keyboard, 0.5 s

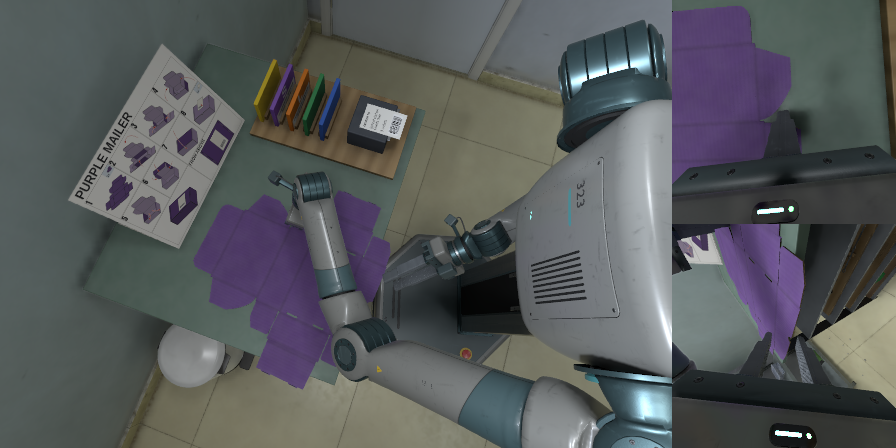R 140 1005 103, -81 49 -33, 58 77 -27, 44. L -120 1039 297, -25 96 8, 32 0 95, 0. Base. Camera 1055, -1 97 25, 100 1 0

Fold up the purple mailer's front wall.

R> a2 f7 s6 L> d22 r24 s81 e3
